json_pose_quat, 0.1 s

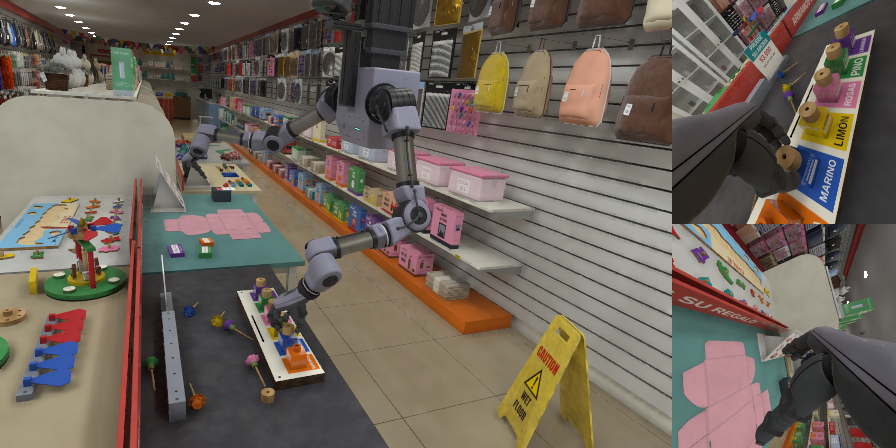R 541 -698 328, -35 -46 -82, 62 -77 16, 96, tips 15 -12 123, 26 105 124, 5 106 125, -16 106 122, -40 102 103. L 389 372 95, -1 1 -100, -77 64 2, 39, tips 15 -20 124, 23 -74 125, 5 -75 125, -11 -41 64, -27 -38 58. Base. Camera 735 1451 745, -38 -88 -28, -92 37 8
{"right": {"position": [0.541, -0.698, 0.328], "rotation": [0.170, 0.907, 0.295, -0.249], "gripper": 0.096, "thumb": [0.015, -0.012, 0.123], "index": [0.026, 0.105, 0.124], "middle": [0.005, 0.106, 0.125], "ring": [-0.016, 0.106, 0.122], "little": [-0.040, 0.102, 0.103]}, "left": {"position": [0.389, 0.372, 0.095], "rotation": [0.004, 0.426, -0.905, -0.007], "gripper": 0.039, "thumb": [0.015, -0.020, 0.124], "index": [0.023, -0.074, 0.125], "middle": [0.005, -0.075, 0.125], "ring": [-0.011, -0.041, 0.064], "little": [-0.027, -0.038, 0.058]}, "base": [0.000, 0.000, 0.000]}

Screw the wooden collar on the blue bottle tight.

{"right": {"position": [0.542, -0.698, 0.329], "rotation": [0.171, 0.906, 0.295, -0.250]}, "left": {"position": [0.389, 0.371, 0.096], "rotation": [-0.001, 0.626, -0.780, -0.002], "index": [0.022, -0.073, 0.125], "middle": [0.005, -0.074, 0.125], "ring": [-0.011, -0.040, 0.066], "little": [-0.027, -0.038, 0.059]}}
